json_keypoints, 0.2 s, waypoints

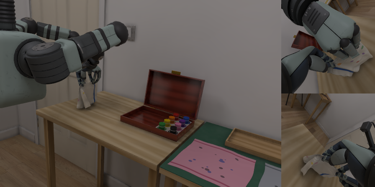R 460 134 138, 1 0 -100, -6 100 0, 0, tips 12 32 104, 18 42 106, 3 42 106, -10 38 102. L 540 130 138, 0 0 -100, -14 99 0, 0, tips 13 -30 105, 18 -41 105, 3 -40 105, -10 -38 102. Base. Camera -276 -797 470, 77 56 -30, 61 -79 8
{"right": {"points": [459.7, 133.4, 258.3, 461.0, 123.7, 138.2, 459.9, 143.7, 138.3], "thumb": [11.6, 31.7, 104.5], "index": [17.8, 42.3, 105.6], "middle": [2.6, 42.2, 105.6], "ring": [-10.3, 38.4, 102.2]}, "left": {"points": [540.1, 130.2, 257.9, 539.0, 139.8, 137.9, 541.9, 120.0, 138.0], "thumb": [13.0, -29.5, 105.0], "index": [18.1, -40.6, 105.0], "middle": [2.9, -39.7, 104.6], "ring": [-10.5, -38.5, 102.5]}, "base": [0.0, 0.0, 0.000]}

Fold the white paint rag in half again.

{"right": {"points": [467.0, 120.1, 232.5, 468.0, 114.7, 112.2, 466.9, 134.6, 112.9], "thumb": [19.7, 73.5, 76.4], "index": [14.9, 16.4, 90.5], "middle": [4.8, 28.3, 97.3], "ring": [-10.3, 38.2, 102.1]}, "left": {"points": [548.7, 119.5, 233.1, 546.7, 131.2, 113.3, 549.5, 111.4, 113.0], "thumb": [19.1, -73.8, 76.0], "index": [14.3, -15.2, 89.4], "middle": [4.9, -28.6, 97.9], "ring": [-10.5, -38.9, 102.4]}}
